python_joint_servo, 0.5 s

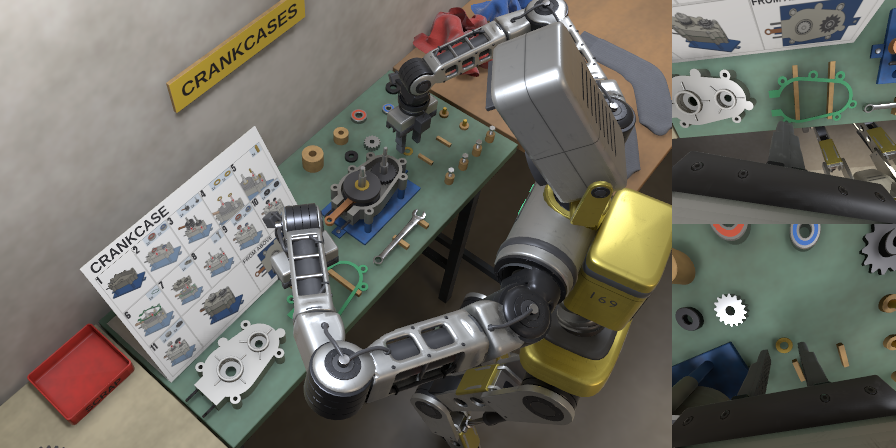R joints 90 53 -104 105 87 -76 73, 432 -241 34, 0 0 -100, -36 -93 0, 39. L joints 113 57 -113 112 100 -82 23, 408 246 131, 0 0 -100, -49 -87 0, 0. Torso joints 381. Base. Camera 40 769 1282, 28 -48 -83, -87 -50 0
right.servo_j([1.579, 0.929, -1.822, 1.828, 1.513, -1.333, 1.271])
right.gripper.move(0.039)
left.servo_j([1.966, 0.987, -1.971, 1.958, 1.748, -1.433, 0.399])
left.gripper.move(0.000)
torso.move(0.381)
base.move(0.000, 0.000, 0.000)

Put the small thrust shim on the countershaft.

right.servo_j([1.551, 0.911, -1.862, 1.805, 1.487, -1.276, 1.273])
left.servo_j([1.965, 0.986, -1.971, 1.956, 1.748, -1.433, 0.398])
